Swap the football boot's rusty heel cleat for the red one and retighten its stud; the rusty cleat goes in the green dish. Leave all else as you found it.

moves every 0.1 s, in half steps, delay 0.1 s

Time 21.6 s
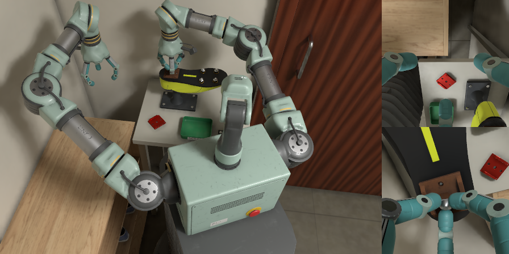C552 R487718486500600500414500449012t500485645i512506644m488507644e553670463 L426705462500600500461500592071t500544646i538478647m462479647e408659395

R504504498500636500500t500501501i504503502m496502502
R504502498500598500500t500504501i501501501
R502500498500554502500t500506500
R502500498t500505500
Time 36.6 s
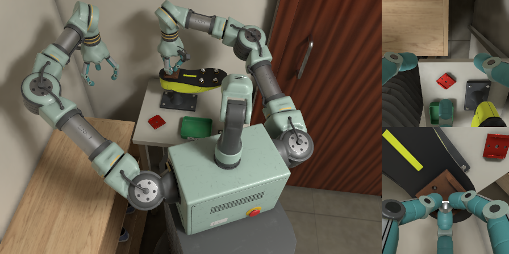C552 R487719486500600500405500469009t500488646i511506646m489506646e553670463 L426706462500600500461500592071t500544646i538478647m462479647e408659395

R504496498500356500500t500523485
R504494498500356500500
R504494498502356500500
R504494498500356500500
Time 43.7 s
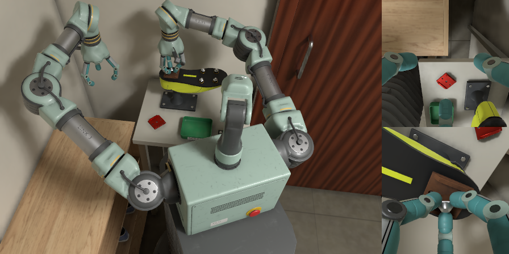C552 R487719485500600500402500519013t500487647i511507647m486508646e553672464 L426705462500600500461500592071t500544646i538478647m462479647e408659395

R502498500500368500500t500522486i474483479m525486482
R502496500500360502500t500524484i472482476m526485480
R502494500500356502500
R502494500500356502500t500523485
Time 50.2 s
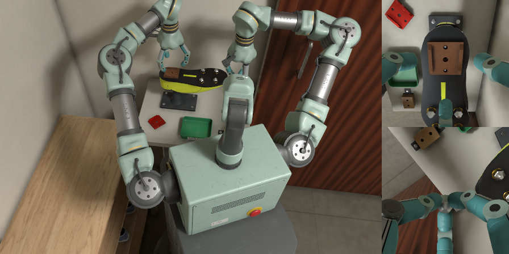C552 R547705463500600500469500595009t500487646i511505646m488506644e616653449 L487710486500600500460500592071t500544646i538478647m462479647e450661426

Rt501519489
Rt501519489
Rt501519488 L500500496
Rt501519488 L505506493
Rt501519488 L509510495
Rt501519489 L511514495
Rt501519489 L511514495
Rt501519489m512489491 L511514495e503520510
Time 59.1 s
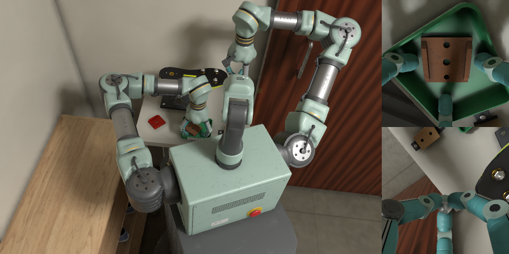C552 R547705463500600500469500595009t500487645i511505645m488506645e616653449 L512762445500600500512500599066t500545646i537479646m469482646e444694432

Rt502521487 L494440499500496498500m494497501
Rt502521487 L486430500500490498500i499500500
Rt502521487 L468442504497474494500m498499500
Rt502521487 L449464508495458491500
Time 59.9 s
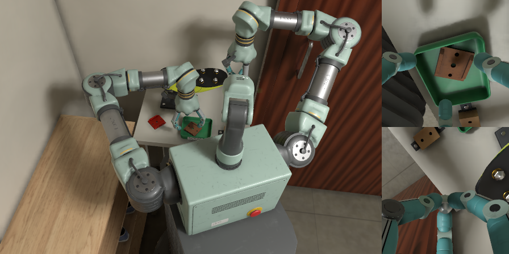C552 R547705463500600500469500595009t500487645i511505645m488506645e616653449 L502751447507600498484504599072t500544647i538478647m462478647e431690426

Rt502521487 L425500513498440484500
Rt502521487 L427500512500440484500
Rt502521487 L425500511500438484500
Rt502521487 L427500510502440484500
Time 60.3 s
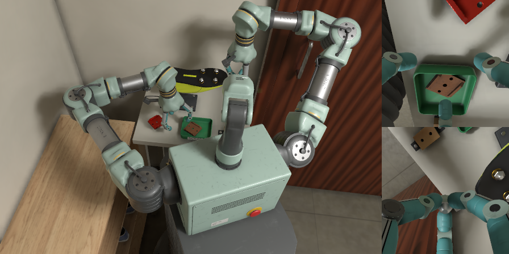C552 R547705463500600500469500595009t500487645i511505645m488506645e616653449 L490751450517599500452508587072t500544647i538478647m462478647e418696418

Rt502521487 L427500510504440483500
Rt502521487 L427500510504440485500
Rt502521487 L428500508506440485500
Rt502521487 L432500508507444487500
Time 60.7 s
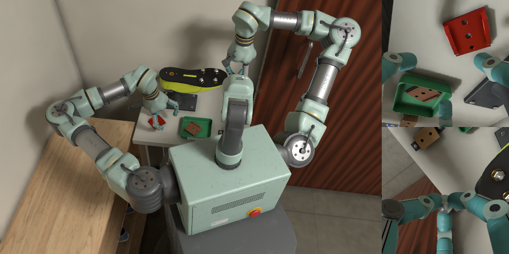C552 R547705463500600500469500595009t500487645i511505645m488506645e616653449 L478751452524597509426513566072t500544647i538478647m462478647e406701407

Rt502521487 L442500507507452489500
Rt502521487 L456498505505464491500
Rt502521487 L474498503504478496500
Rt502521487
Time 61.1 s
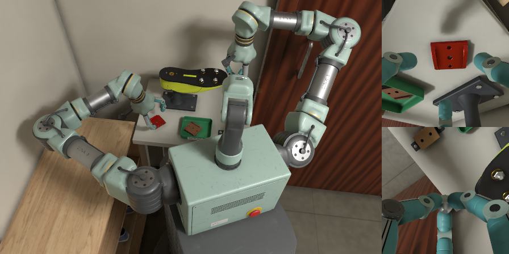C552 R547705463500600500469500595009t500487645i511505645m488506645e616653449 L468752454527594519411516543072t500544647i538478647m462478647e399705397

Rt502521487
Rt502521487
Rt502521487 L500498498500500500500
Rt502521487
Rt502521487 L502500500
Rt502521487 L506502501
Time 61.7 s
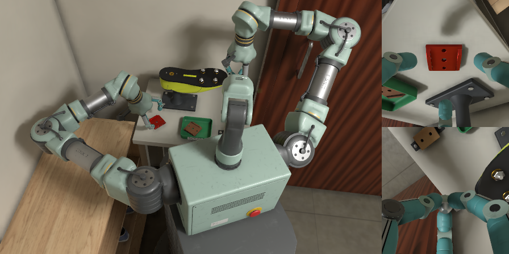C552 R547705463500600500469500595009t500487645i511505645m488506645e616653449 L466752454527594521410517539072t500544647i538478647m462478647e398706396

Rt502521487 L510506503
Rt502521487 L513506505
Rt502521487 L513508505
Rt502521487i483482485 L513508507
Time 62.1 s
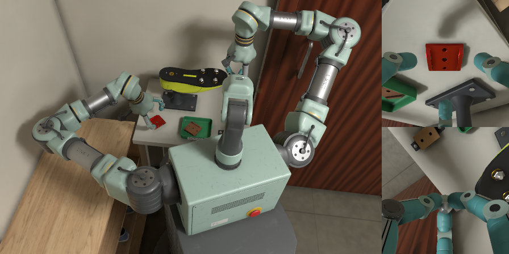C552 R547705463500600500469500595009t500487645i511505645m488506645e616653449 L468753455527594521410517539072t500544647i538478647m462478647e399707397

Rt502521487 L511508505
Rt502521487 L511508505
Rt502521487 L511508505
Rt502521487 L511508505
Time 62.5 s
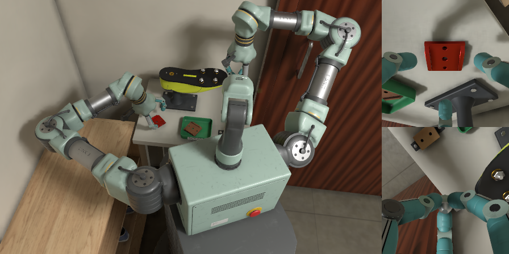C552 R547705463500600500469500595009t500487645i511505645m488506645e616653449 L469755456527594521410517539072t500544647i538478647m462478647e400708398

Rt502521487 L511508505
Rt502521487 L511510505
Rt502521487 L511510505
Rt502521487 L509512505
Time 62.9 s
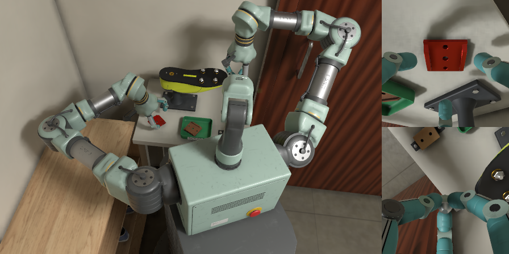C552 R547705463500600500469500595009t500487645i511505645m488506645e616653449 L471756457527594521410517539072t500544647i538478647m462478647e402709400

Rt502521487 L509510505
Rt502521487 L509512505
Rt502521487 L508510503
Rt502521487 L508512503
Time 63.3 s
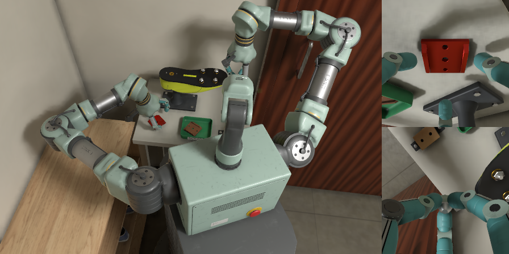C552 R547705463500600500469500595009t500487645i511505645m488506645e616653449 L473759458527594521410517539072t500544647i538478647m462478647e403710401

Rt502521487 L508512503
Rt502521487 L508512503
Rt502521487 L506510503
Rt502521487 L504504502
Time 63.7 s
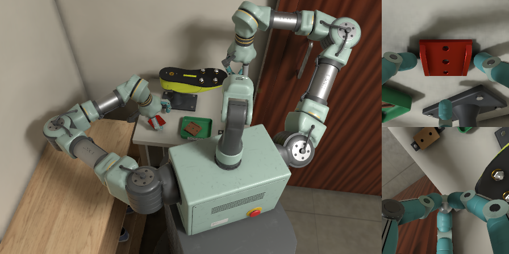C552 R547705463500600500469500595009t500487645i511505645m488506645e616653449 L474761459527594521410517539072t500544647i538478647m462478647e404712402

Rt502521487
Rt502521487
Rt502521487 Lt500497500i497502500m503502500
R500498498t502521488i483483486 Lt500490498i488507498m512507498
Rt502521488 Lt500483496i479512494m521512494
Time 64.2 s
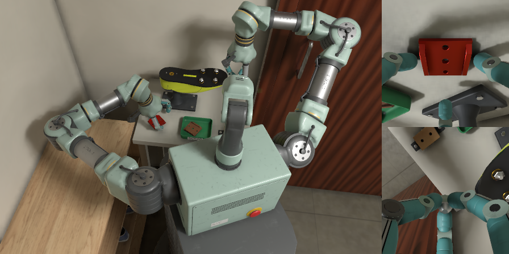C552 R547705463500600500469500595009t500487645i511505645m488506645e616653449 L474761459526594521409517539071t500544647i538478646m462478647e404712403

Rt502521487 Lt500483496i480512494m520512494
Rt502521487 Lt500489498i490508497m509505498
Rt502521487 Lt500495499i498505499m498499501
Rt502521487 Lt500501500i503502501m492495503
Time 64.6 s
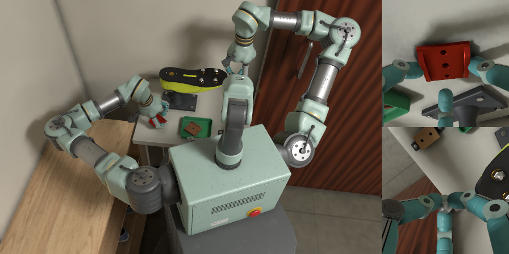C552 R547705463500600500469500595010t500487645i511505646m488506645e616653449 L474762460527594521409517539043t500536645i525479645m482490642e404712403

Rt502521487
Rt502521487m511490492
Rt502521487 Lt500499501i498505500m501500502
Rt502521488 Lt500491499i489510497m510506498
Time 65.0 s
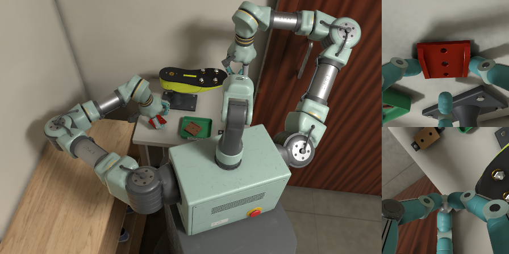C552 R547705463500600500469500595009t500487645i511505646m488506645e616653449 L474761460527594521410517539052t500537645i529479646m475486644e404712403

Rt502521487 Lt500485496i481514492m518510493
Rt502521487 Lt500484495i480514492m517510492
Rt502521487 Lt500481494i481516491m513507494
Rt502521487 Lt500481495i485519493m506504498
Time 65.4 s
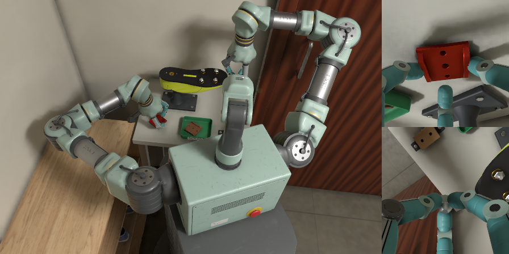C552 R547705463500600500469500595009t500487645i511505646m488506644e616653449 L474762460527594521409517539037t500535646i523478645m489494640e404712403

Rt502521487 Li489521493m502501500
Rt502521487 Lt500484495i492522494m499499501
Rt502521487 Lt500486496i494521496m496498503
Rt502521487 Lt500488497i497519497m494496504
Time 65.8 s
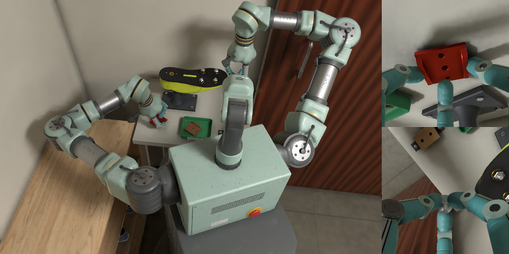C552 R547705463500600500469500595009t500487645i511505646m488506644e616653449 L474761460527594521409517539032t500535646i521477645m495497638e404712403

Rt502521487 Lt500490498i498518497m493496504
Rt502521487 Lt500491498
Rt502521487 L500498498i495515497m496498502
Rt502521487 L491486493t500489497i490515495m499500500
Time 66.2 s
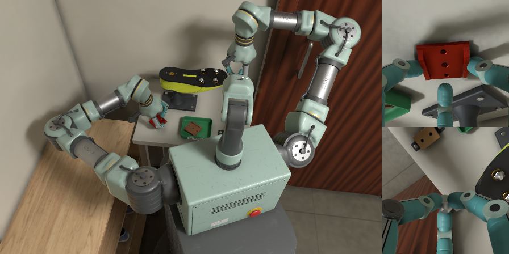C552 R547705463500600500469500595009t500487645i511505646m488506644e616653449 L474761459527594521409517539039t500535646i527480647m488493642e404712403

Rt502521487 L482468486t500488496i487515494m502502498
Rt502521487 L480448484500502498500i486516494m503502498
Rt502521487 L482432484500506498500t500486496i486516493m503502498
Rt502521487 L493412493500510500500t500485496i485517493m503502499
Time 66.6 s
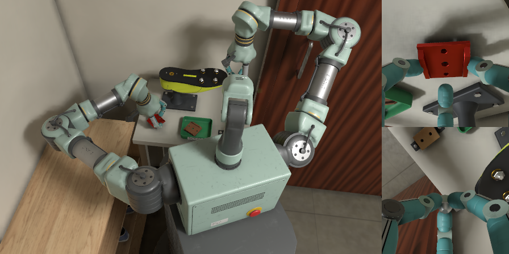C552 R547705463500600499469500595009t500487645i511505646m488506644e616653449 L472758458527594521410517539039t500535646i528480647m488494641e403710401

Rt502521487 L500392500500514500500m503501499
Rt502521487 L507378507500518500500m502501499
Rt502521487 L511372507498520500500t500486496i488517494m500499500
Rt502521487 L511368509500520500500t500487496i489516494m498499501
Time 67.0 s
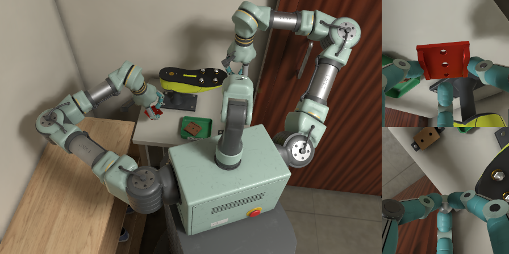C552 R547705463500600500469500595009t500487645i511505646m488506644e616653449 L471742458529594519413517545036t500535646i526479646m491495640e402701402

Rt502521487 L511370509500522500500t500488497i490516495m497498502
Rt502521487m510490493 L518380520500526500500i491516495
Rt502521487 L526396533500534500500m498499501
Rt502521487 L536426550500540500500
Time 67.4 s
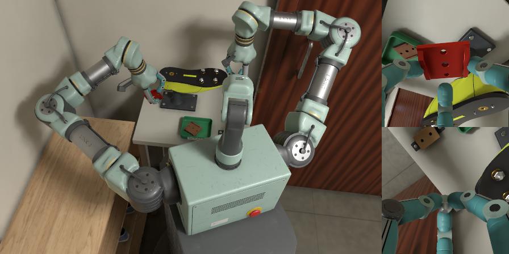C552 R547705463500600500469500595009t500487645i511505646m488506644e616653449 L473722460531594515419518556038t500536647i526480646m489494641e406687405

Rt502521487 L541454562500542500500t500488497i491515495
Rt502521487 L544478567500544500500
Rt502521487 L544490569502544500500
Rt502521487 L544496569502544500500
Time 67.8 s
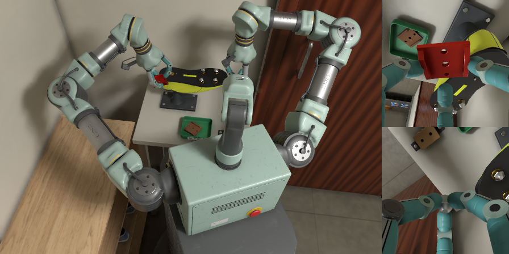C552 R547705463500600500469500595009t500487645i511505646m488506644e616653449 L480712469534594507434518573039t500536647i527480646m488493642e417679414

Rt502521487 L544500569502544500500
Rt502521487 L541506562502540500500
Rt502521487 L536512552502534500500
Rt502521487 L524524536502524500500
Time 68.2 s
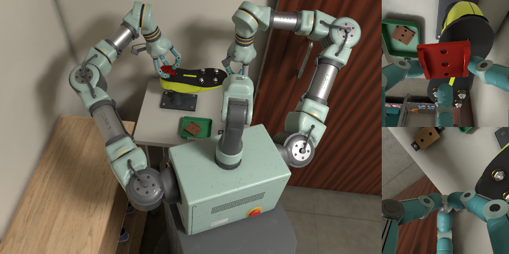C552 R547705463500600500469500595009t500487645i511505646m488506644e616653449 L487712481535594499454518587039t500536647i527480646m488493642e431675423

Rt502521487 L514532521
Rt502521487 L505528507500506500500
Rt502521487
Rt502521487
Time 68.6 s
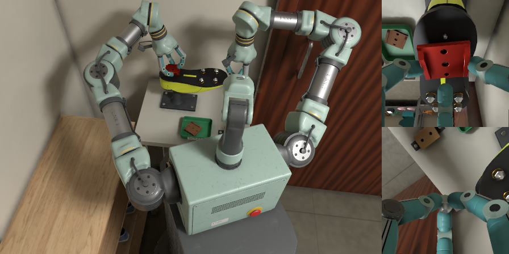C552 R547705463500600500469500595009t500487645i511505646m488506644e616653449 L491717486534594495464518591039t500536647i527480646m488493642e438677427

Rt502521487
Rt502521487 L500498496
Rt502521487
Rt502521487 L498498496502502500500
Rt502521487 L495500494504506498500
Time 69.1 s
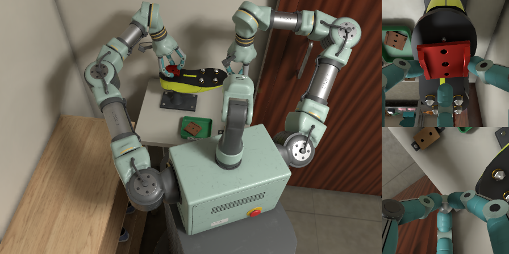C552 R547705463500600500469500595009t500487645i511505646m488506644e616653449 L491718486534594495464518592039t500536647i527480646m488493642e438677427

Rt502521487 L493500493506510495500
Rt502521487 L493502493505514493500
Rt502521487 L493504493506512495500
Rt502521487 L495506494
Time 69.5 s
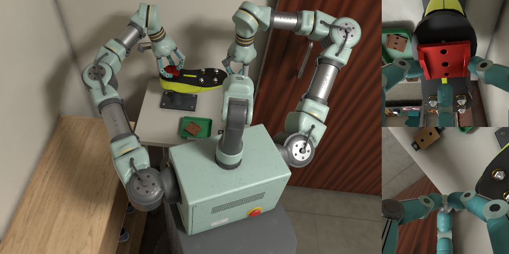C552 R547705463500600500469500595009t500487645i511505646m488506644e616653449 L490718485536593495470516594039t500536647i527480646m488493642e436678427

Rt502521487 L497508494502504500500
Rt502521487 L500508496
Rt502521487 L500508496
Rt502521487
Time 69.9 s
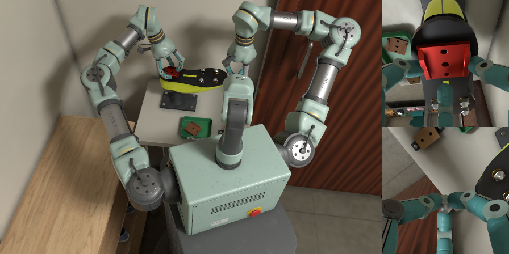C552 R547705463500600500469500595009t500487645i511505646m488506644e616653449 L489720485537593496472515595039t500536647i527480646m488493642e435679427

Rt502521487
Rt502521487 Lt500487496i490516495m501501499
Rt502521487
Rt502521487
Rt502521487 Lt500489497i490510496
R496498498t502521487 Lt500496499i497505499
R490498501t502521487 Lt500501500i501500500m499499500
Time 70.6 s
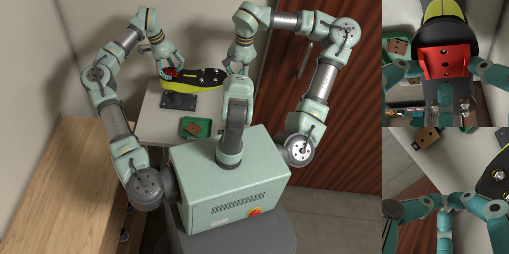C552 R547705463500600500469500595009t500487645i511505646m488506644e616653449 L489720485536593496472515595038t500536646i526479646m489494641e435680427

R486498502t502521487 Lt500502500i502500500m498499500
R484498504t502521487 Lt500503500i503499500m496498501
R484498504t502521487 Lt500504500i504499500m496497501
R484498504t502521487 L500498498t500510500i510498500m482490504
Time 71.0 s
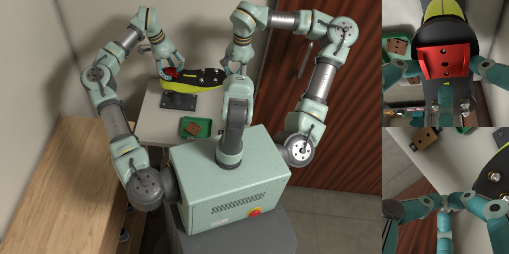C552 R545705464500600499469500595009t500487645i511505646m488506644e614652450 L490720485536593496472515595043t500538646i528478646m487492641e435680427

R484498502502498500500t502521487 L500486498t500511500i512498500m480488504
R484498502t502521487 L498470496t500511500i512499500m482490503
R484498502t502521487 L493448495t500502500i511500500m489494502
R484498502t502521487m510489492 L483430490500500502500t500495500i501501500m494497501
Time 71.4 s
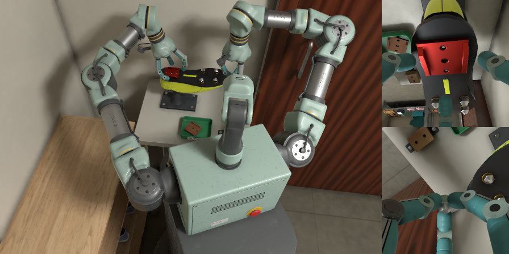C552 R543705464500600500468500595009t500487645i511505646m488506644e612652451 L489718485536593495472516595073t500550646i540477646m467481645e436679427

R484498504t502521487 L456438481501500508500i497501501m497498501
R478498504t502521487 L424456468502502514500t500495500
R461498512t502521487m510489493 L397476461502500518500i497501500
R440500519500498500500t502521487 L382486457502500518500i498501500
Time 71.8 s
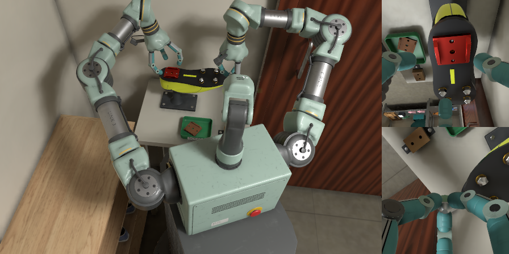C552 R540705466500600500468500595009t500487645i511505645m488506644e609652452 L482709482532595496472514595071t500544646i539478647m463479647e434671424

R415502528t502521487 L380490455502500520500
R395504536500496500500t502521487 L382490455502500520500
R384504541t502521487 L384492455502502520500
R380504542502496500500t502521487 L384490455502502520500
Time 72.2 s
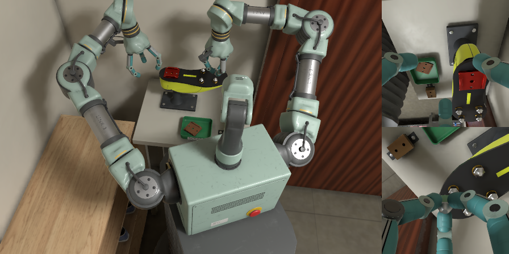C552 R526706471500600500467500594009t500487645i511505645m488506644e597651456 L462708476521598497471509595069t500543646i537479647m463479647e424667415

R380504542502496500500t502522486i482482485m512489492 L384492455502500520500
R380504542t502525484i479481482m515487489 L384490455504500520500
R380504544502496502500t502527482i476480479m518485487 L388490456502500520500
R382506544t502527481i475479477m519485485 L393492458502500520500
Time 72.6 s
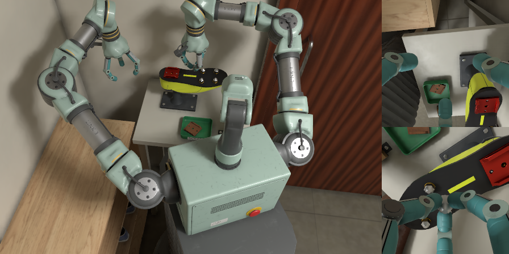C552 R506707478501600500465501594009t500488645i511505645m488506644e576652458 L442707469511599499470504595069t500543646i537479647m463479647e414664405

R398512538502496502500t502525483 L410492466502500518500
R417520530t502524484 L431494474502500514500
R446530518t502524484 L460494482
R471536511t502523486i477480480m516486488
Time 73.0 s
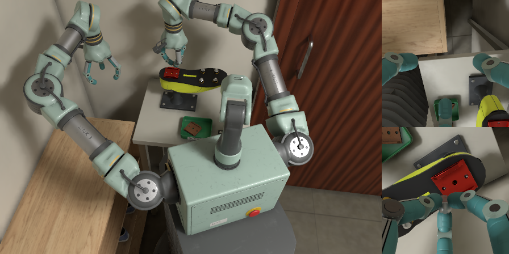C552 R489710484501600500463500593009t500488645i511505645m488506644e556655457 L427706463502600500470500595069t500543646i537479647m463479647e409661397

R491530505t502518490i483483486m510490493
Rt502518490
Rt502521487
Rt502521487
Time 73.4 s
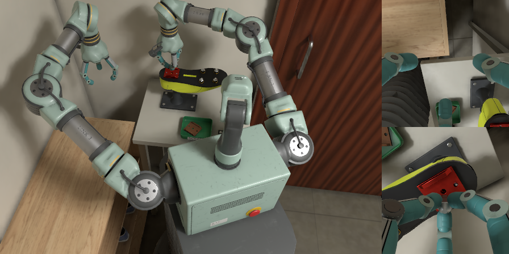C552 R486714486500600501463499593009t500487646i511505645m488506644e552659458 L426706463501600500470500595069t500543646i537479647m463479647e408661396

Rt502521487 L502498498
Rt502521487
Rt502521487
R506498497t502521487
R508498497t502521487 L506496499
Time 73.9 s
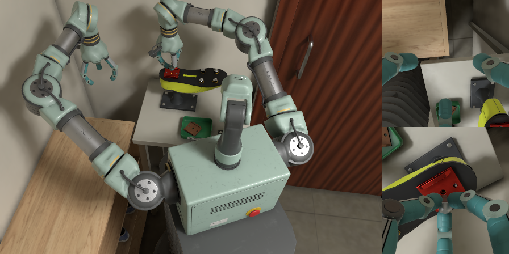C552 R486714486500600501463499593009t500487645i511505645m488506644e552659458 L425706463501600500470500595069t500543646i537479647m463479647e408661396

R508498499t502521487 L508496501
Rt502521487
Rt502521487
R504498498t502521487 L504498498
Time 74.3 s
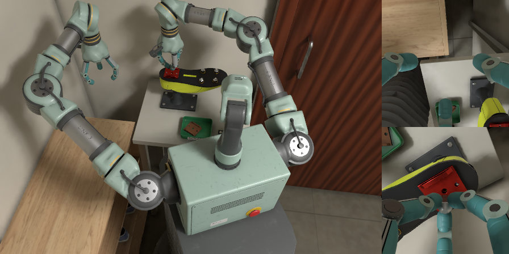C552 R487714486500600501463499593009t500487645i511505645m488506644e552659458 L426706463501600500470500595069t500543646i537479647m463479647e408661396

Rt502521487
Rt502521487
R504500498t502521487
R504506496t502521487
R501514494498500500500t502521487
R501516494t502521487
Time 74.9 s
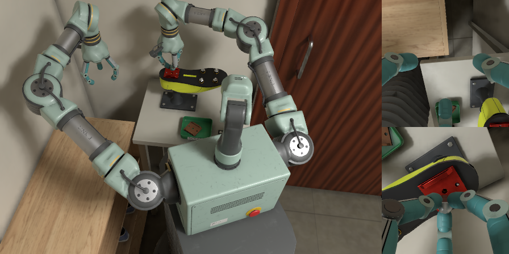C552 R487715486500600501463499593009t500487645i511505645m488506644e552659458 L426706463501600500470500595069t500543646i537479647m463479647e408661396

R502516498t502521487
R502514498t502521487
R504512500t502521487
R504508498t502521487
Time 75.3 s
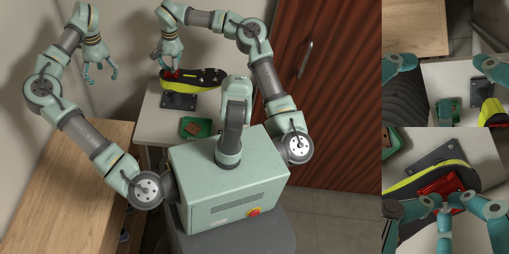C552 R487718485500600500463500593009t500487645i511505645m488506644e552661459 L426706463501600500470500595069t500543646i537479647m463479647e408661396

Rt502521487
Rt502522486i482483485m512488492
Rt502524484i479481482m515487489
Rt502526482i476480479m518485486
Rt502527481i475479477m520484485
R504500498500512500500t502525483
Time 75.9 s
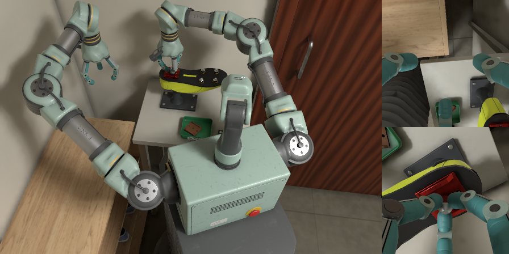C552 R487719485500600500463500593009t500488645i511505645m488506644e553661459 L426706463501600500470500595069t500543646i537479647m463479647e408661396

R504500498500534500500t502524484
R504500498500568500500t502524485
R504500498500604500500t502524485
R504500498500628500500t502524485
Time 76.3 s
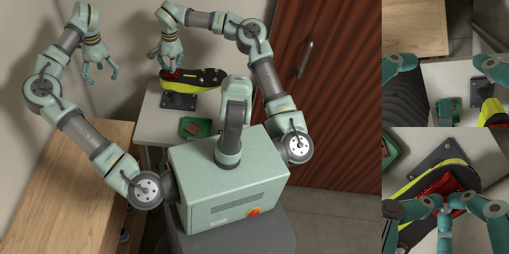C552 R487719485500600500484500599009t500488645i511505645m488506644e553661459 L426706463501600500470500595069t500543646i537479647m463479647e408661396

R504500498500642500500t502524484
R506500495500648500500t502524484
R506500495500650500500t502524484e497518508
R506500495500650500500t502524485m519484486
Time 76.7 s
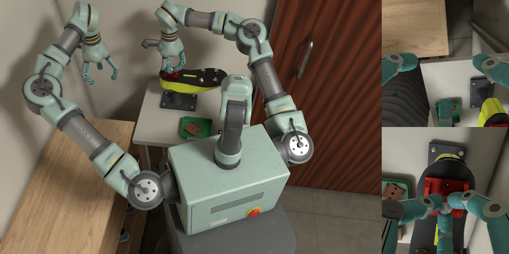C552 R487719486500600500558500581009t500488645i511505645m488506644e553662459 L426706463501600500470500595069t500543646i537479647m463479647e408661396

R504500496500648500500t502524485
R504500496500648500500t502524485i474480478
R504500496500648500500t502524484
R504500496500650500500t502524484
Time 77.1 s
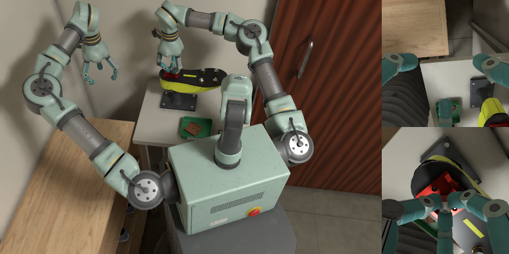C552 R487719486500600500599500511009t500488645i511504645m488506644e553664460 L426706463501600500470500595069t500543646i537479647m463479647e408661396

R504500496498650500500t502525484m518484486
R504500496498650500500t502525484
R504500496500648500500t502525484i474481478
R502500496500648500500t502525484
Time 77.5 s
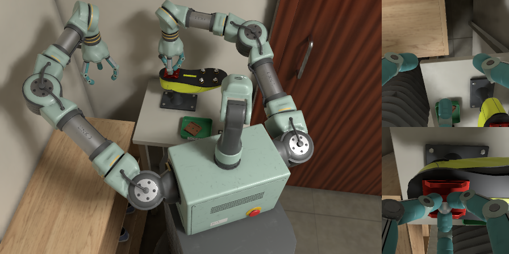C552 R487719486500600500575500434009t500487645i511504645m488506644e553665461 L426706463501600500470500595069t500543646i537479647m463479647e408661396

R502500496500648498500t502525484
R502500496500648500500t502525484
R502500496500648500500t502525484
R502500498500646500500t502525484e495522507
